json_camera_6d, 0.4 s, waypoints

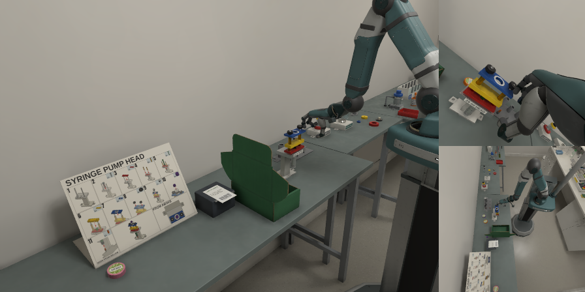R 393 -61 1448, -15 78 60, -60 -56 58, 39, tips 15 9 116, 14 83 116, 6 43 74. Base. Camera 763, -4 -92 -39
{"arm": {"position": [0.393, -0.061, 1.448], "rotation": [-0.788, 0.272, -0.552, -0.597, -0.557, 0.578], "gripper": 0.039, "thumb": [0.015, 0.009, 0.116], "index": [0.014, 0.083, 0.116], "middle": [0.006, 0.043, 0.074]}, "base": [0.000, 0.000, 0.000]}

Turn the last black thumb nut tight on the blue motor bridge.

{"arm": {"position": [0.362, -0.061, 1.453], "rotation": [-0.759, 0.285, -0.585, -0.631, -0.544, 0.554], "gripper": 0.040, "thumb": [0.014, 0.009, 0.116], "index": [0.016, 0.085, 0.117], "middle": [0.006, 0.043, 0.074]}, "base": [0.000, 0.000, 0.000]}
